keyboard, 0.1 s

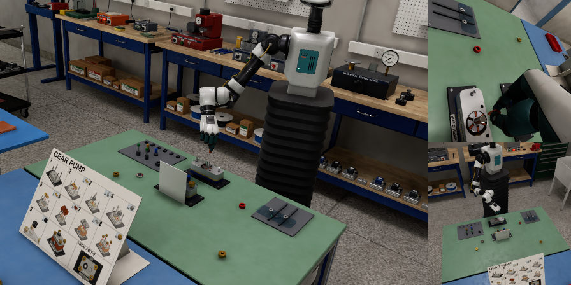R 57 757 1555, -2 100 -1, 22 0 -98, 0, tips 15 40 124, 16 54 126, 6 45 62, -10 43 56, -22 42 51. Base. Camera 905, 4 43 90, 100 -9 0

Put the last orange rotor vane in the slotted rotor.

> f15 w1
